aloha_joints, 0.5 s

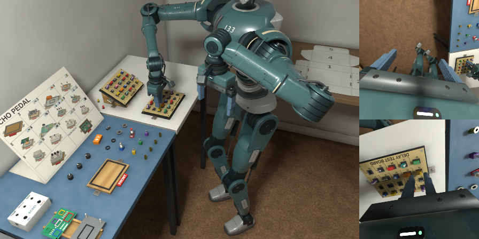R joints 86 33 -112 111 -103 69 -59, 381 -111 917, 0 0 -100, 64 77 0, 24. L joints 126 83 -93 127 -66 112 -105, 292 338 1209, 0 0 -100, 43 -90 0, 110. Torso joints 488. Base. Camera 618 1064 1817, -21 -73 -65, -95 31 -4
[2.195, 1.443, -1.629, 2.225, -1.152, 1.957, -1.834, 1.00, 1.496, 0.582, -1.947, 1.943, -1.792, 1.206, -1.034, 0.22, 0.488, 0.000, 0.000, 0.000]

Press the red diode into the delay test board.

[2.194, 1.444, -1.630, 2.226, -1.153, 1.956, -1.834, 1.00, 1.595, 0.606, -1.912, 1.999, -1.691, 1.264, -1.040, 0.22, 0.488, 0.000, 0.000, 0.000]
